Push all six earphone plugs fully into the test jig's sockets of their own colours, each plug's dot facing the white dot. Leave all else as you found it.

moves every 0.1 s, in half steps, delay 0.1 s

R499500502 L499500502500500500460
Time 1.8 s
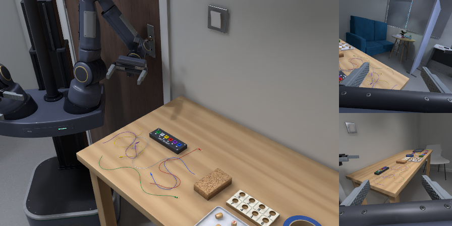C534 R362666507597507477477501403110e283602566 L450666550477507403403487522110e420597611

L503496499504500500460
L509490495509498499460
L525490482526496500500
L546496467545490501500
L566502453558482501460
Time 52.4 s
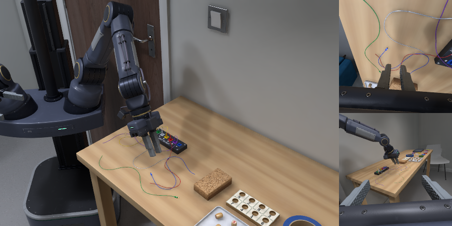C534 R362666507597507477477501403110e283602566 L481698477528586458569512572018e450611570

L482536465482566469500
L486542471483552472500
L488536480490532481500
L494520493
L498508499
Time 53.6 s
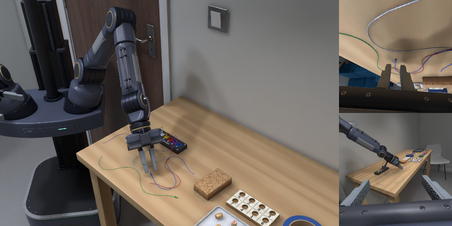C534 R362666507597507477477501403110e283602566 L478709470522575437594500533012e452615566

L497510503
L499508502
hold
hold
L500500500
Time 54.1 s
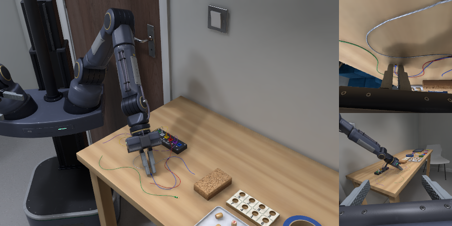C534 R362666507597507477477501403110e283602566 L477711470522574437594500533009e451615564

L500498500500500500491
hold
hold
L500498500
hold
hold
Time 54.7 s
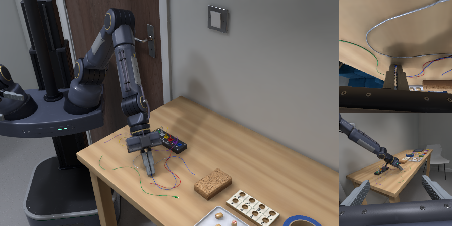C534 R362666507597507477477501403110e283602566 L477711470522575437594500533003e451615564

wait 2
L497490501501494503500
L495482502504484506500
L491480501510460513500e475492486
L488486502516436519500
L486492499520422519500
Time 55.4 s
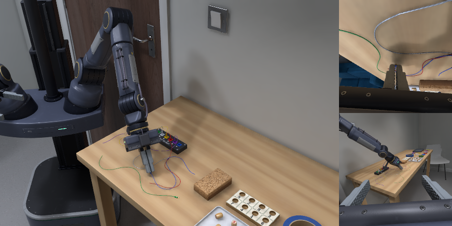C534 R362666507597507477477501403110e283602566 L477709470526578443589503545003e449614563

L485494500518418514500
L485498500516416509500
L485498500512416503500
L486500499512414498500
L486502499510416491500
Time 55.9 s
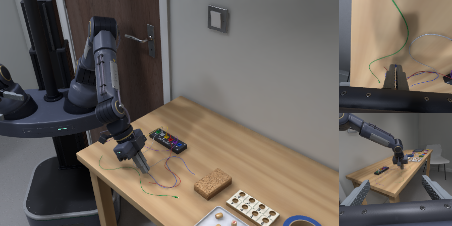C534 R362666507597507477477501403110e283602566 L473708470545588482535501594003e437618548

L482504497507416483500
L479504498505418476500e454586417
L478504496504422474500
L476508495502428473500
L477506493501456481500
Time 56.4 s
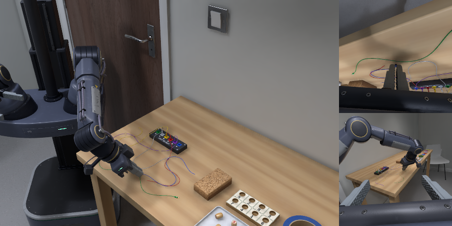C534 R362666507597507477477501403110e283602567 L468709468555580525463496593003e425637527

L481506494502482490500
L483504493
L482506491
L481504488500500500500
L483502489500500500510
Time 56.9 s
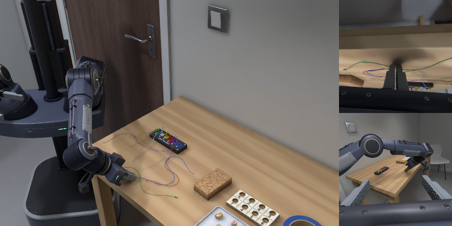C534 R362666507597507477477501403110e283602567 L463711466556574537444500583003e420650520

L490500494
hold
hold
hold
hold
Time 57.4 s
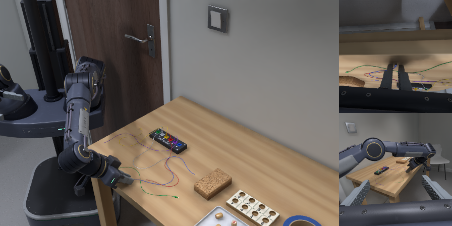C534 R362666507597507477477501403110e283602567 L460711464556574538444500583011e419653519

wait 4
L501498503
hold
hold
L499492502496500505500
L499484502492500514500
L501482503480500535500
L501488503466500558500
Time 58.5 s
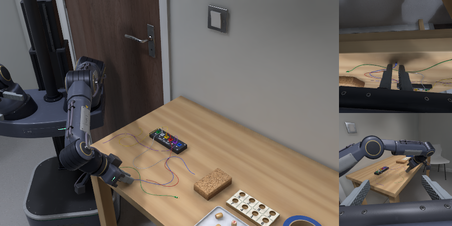C534 R362666507597507477477501403110e283602567 L460710464553577535445500583013e420650520

L499490502459500570500
L497492501458500574500
L496496499457500571500
L498494499455500570500
L496496500457500571500
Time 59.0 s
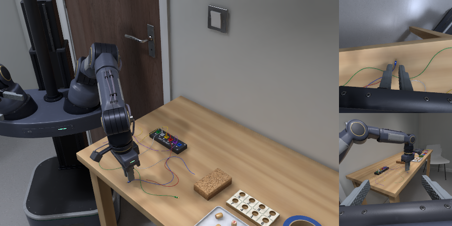C534 R362666507597507477477501403110e283602566 L460708464500600504446497584013e442633536

L497498501454500572500
L496502499455500570500
L498502499454500568500
L496508499453500569500
L497512501454498566500
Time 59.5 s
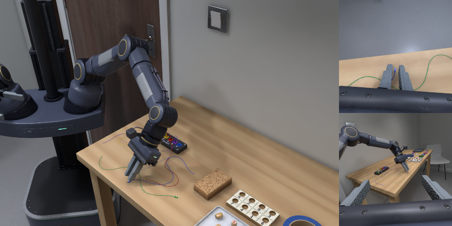C534 R362666507597507477477501403110e283602566 L459708463445577468448498585013e465637551

L497516501470498544500
L499514502e528544511
L497506501496500505500e510520502
L499502502e504508500
hold
